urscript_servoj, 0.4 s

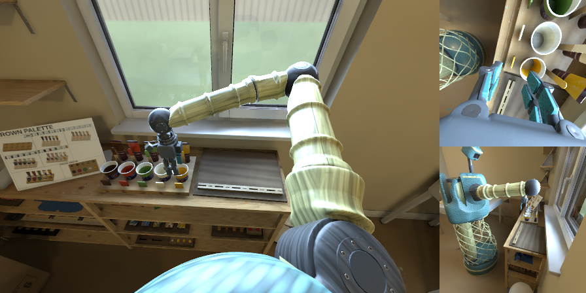R joints 107 51 68 122 95 78 18, 620 -181 197, 1 -1 -100, 77 -64 1, 52. Torso joints 668. Base. Head -37 42. Camera 118 -51 743, 60 -44 -67, -60 -80 0
servoj([1.8752, 0.8859, 1.1935, 2.1306, 1.6514, 1.3573, 0.3212])
rq_move(137)
set_torso([0.668])
set_base([0.000, 0.000, 0.0000])
set_head([-0.6393, 0.7324])

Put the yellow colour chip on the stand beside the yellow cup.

servoj([1.9516, 1.0373, 1.1825, 2.2204, 1.6871, 1.4138, 0.2576])
rq_move(94)
